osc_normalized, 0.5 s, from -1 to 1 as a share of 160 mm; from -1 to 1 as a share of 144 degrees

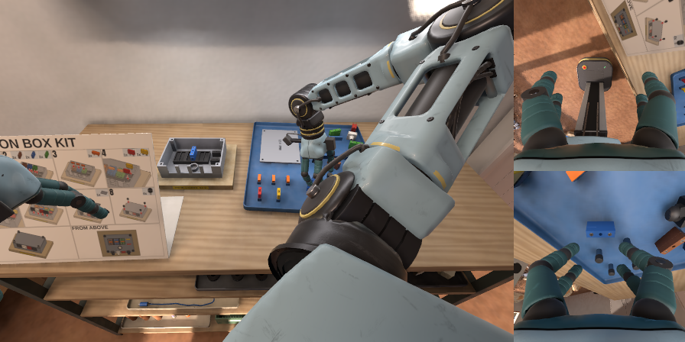R 170 -554 72, -34 1 -94, -2 -100 0, 53, tips 18 -35 132, 19 34 131, -19 35 131, -19 -35 131. L 408 -53 266, 0 0 -100, 0 -100 0, 112, tips 19 66 131, 19 -66 131, -19 -66 131, -19 66 131. Base. Head -59 45. Camera 94 -72 543, 36 -60 -71, -86 -51 0

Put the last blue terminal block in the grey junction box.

[0.008, -0.009, -0.171, 0.000, 0.000, 0.000, 0.05, 0.000, 0.000, 0.000, 0.000, 0.000, 0.000, 0.000, 0.000, 0.000, 0.000, 0.000, 0.000, 0.000, 0.000, 0.000, 0.000, 0.000, 0.000, -1.00, 0.000, 0.000, 0.000, 0.000, 0.000, 0.000, 0.000, 0.000, 0.000, 0.000, 0.000, 0.000, 0.000, 0.000, 0.000, 0.000, 0.000]
